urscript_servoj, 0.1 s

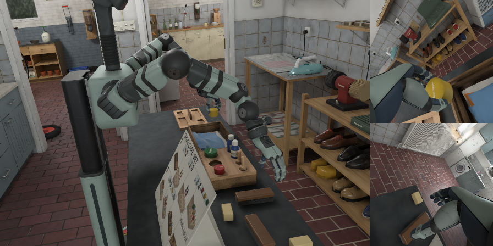R joints 128 28 12 80 52 -7 19, 563 -469 198, 0 0 -100, 40 -92 0, 76, tips 13 -5 105, 18 84 105, 3 84 105, -11 84 102. L joints 123 38 39 115 54 26 1, 514 264 143, 0 0 -100, -93 -37 0, 45, tips 13 -8 105, 17 -65 105, 3 -65 105, -11 -59 102. Torso joints 769. Base. Camera 251 -1259 728, 6 92 -39, 99 -10 -8
servoj([2.2415, 0.4966, 0.2124, 1.3923, 0.9038, -0.1198, 0.3230]) # right
rq_move(15) # right
set_thumb([0.013, -0.005, 0.105]) # right
set_index([0.018, 0.084, 0.105]) # right
set_middle([0.003, 0.084, 0.105]) # right
set_ring([-0.011, 0.084, 0.102]) # right
servoj([2.1427, 0.6676, 0.6838, 2.0057, 0.9497, 0.4518, 0.0170]) # left
rq_move(113) # left
set_thumb([0.013, -0.008, 0.105]) # left
set_index([0.017, -0.065, 0.105]) # left
set_middle([0.003, -0.065, 0.105]) # left
set_ring([-0.011, -0.059, 0.102]) # left
set_torso([0.769])
set_base([0.000, 0.000, 0.0000])

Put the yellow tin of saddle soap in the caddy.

servoj([2.2432, 0.4963, 0.2120, 1.3922, 0.9044, -0.1208, 0.3221]) # right
rq_move(14) # right
servoj([2.1673, 0.6348, 0.7180, 2.0972, 0.9434, 0.4632, -0.0015]) # left
rq_move(160) # left
set_thumb([0.014, -0.029, 0.102]) # left
set_index([0.017, -0.052, 0.103]) # left
set_middle([0.004, -0.057, 0.103]) # left
set_ring([-0.011, -0.056, 0.101]) # left
